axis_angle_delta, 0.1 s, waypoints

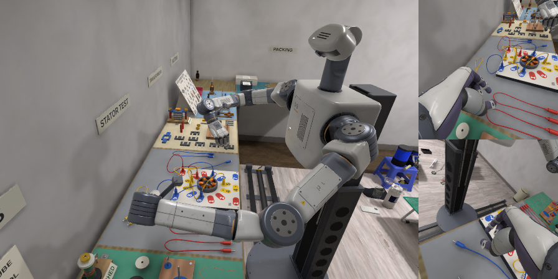R 360 -268 127, -19 -5 -98, -43 90 4, 7, tips 15 31 124, 15 64 126, 7 43 74, -10 40 66, -22 39 59. L 612 199 157, -43 -25 -87, -50 86 0, 8, tips 15 -30 125, 15 -63 125, 6 -43 74, -10 -40 66, -22 -39 60. Base. Camera 550 777 744, -9 -87 -48, -100 9 3

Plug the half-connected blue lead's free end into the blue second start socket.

right position: -1.3 -2.0 -5.5; rotation: -0.47 0.87 -0.11 21.6; gripper: 0.7; thumb: 0.0 0.0 0.0; index: 0.0 0.0 -0.1; middle: 0.0 0.0 0.0; little: 0.1 0.0 -0.1
left position: 0.0 0.0 0.0; rotation: -0.04 0.19 0.98 0.3; gripper: 0.8; thumb: 0.1 0.0 0.0; index: 0.0 -0.1 0.0; middle: 0.0 0.0 0.0; ring: 0.0 -0.1 0.0; little: 0.1 0.0 0.0
base: 0.0 0.0 0.0
